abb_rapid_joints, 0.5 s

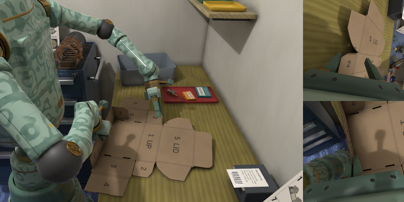R joints 53 36 -99 120 51 -63 38, 287 -23 863, 13 46 -88, 96 -27 1, 2. L joints 71 33 -101 73 116 -37 23, 537 114 872, 20 -56 -80, -23 -82 52, 70. Torso joints 413. Base. Camera 391 -804 1507, 10 85 -52, 99 -10 3
T_ROB_R: MoveAbsJ [52.8,35.8,-98.9,120.4,50.8,-63.2,37.7], vmax, fine, tool0;
T_ROB_R: g_MoveTo 2.5;
T_ROB_L: MoveAbsJ [71.0,33.0,-101.3,72.7,116.2,-36.9,23.3], vmax, fine, tool0;
T_ROB_L: g_MoveTo 69.6;
Set_torso [412.8];
Set_base [0.0,0.0,0.0];

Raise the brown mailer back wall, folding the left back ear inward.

T_ROB_R: MoveAbsJ [53.7,31.8,-99.8,117.1,54.8,-67.8,39.5], vmax, fine, tool0;
T_ROB_R: g_MoveTo 0.0;
T_ROB_L: MoveAbsJ [81.8,20.9,-115.5,71.1,106.7,-49.7,48.7], vmax, fine, tool0;
T_ROB_L: g_MoveTo 11.4;
Set_base [-0.1,-0.1,0.0];
